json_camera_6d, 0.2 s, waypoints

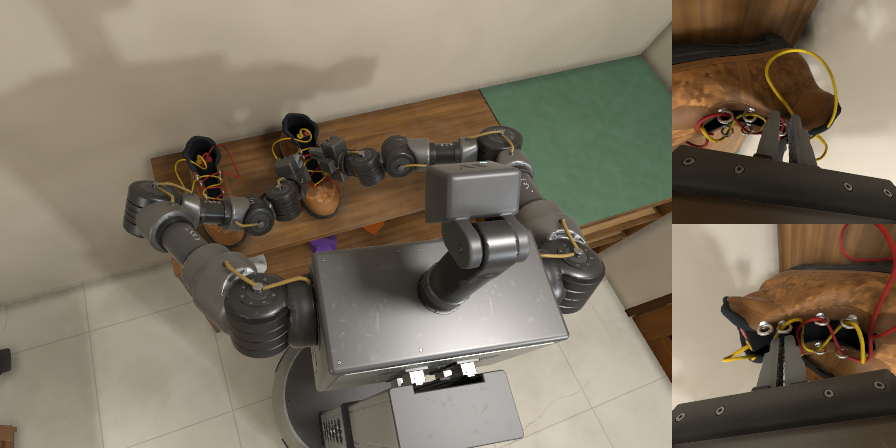R -60 -198 1243, -67 -28 69, 27 78 57, 4. L -109 -176 1238, 7 -59 80, -33 -78 -54, 12. Base. Camera 1196, 10 -42 -90
{"right": {"position": [-0.060, -0.198, 1.243], "rotation": [0.691, -0.569, 0.446, 0.269, 0.775, 0.572], "gripper": 0.004}, "left": {"position": [-0.109, -0.176, 1.238], "rotation": [-0.943, 0.221, 0.250, -0.325, -0.776, -0.540], "gripper": 0.012}, "base": [0.000, 0.000, 0.000]}

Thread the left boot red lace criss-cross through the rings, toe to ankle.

{"right": {"position": [-0.051, -0.196, 1.240], "rotation": [0.780, -0.488, 0.391, 0.219, 0.799, 0.559], "gripper": 0.000}, "left": {"position": [-0.112, -0.174, 1.236], "rotation": [-0.942, 0.221, 0.251, -0.326, -0.776, -0.540], "gripper": 0.012}, "base": [0.000, 0.000, 0.000]}
